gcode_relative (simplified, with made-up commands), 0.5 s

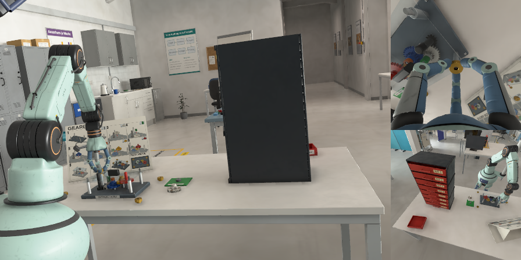R 394 349 89, -1 0 -100, 67 74 0, 21, tips 0 -18 146, 17 9 145, -16 10 146. Base. Camera -524 -1008 472, 75 64 -16, 63 -77 -12

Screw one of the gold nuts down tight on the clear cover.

G91 G1 X-0.3 Y0.0 Z-0.2 A-0.2 B0.0 C-59.1 S5.5
M100 (thumb) 0.0 3.1 -1.9
M100 (index) -3.9 -1.6 -2.7
M100 (middle) 2.8 -2.6 -2.6
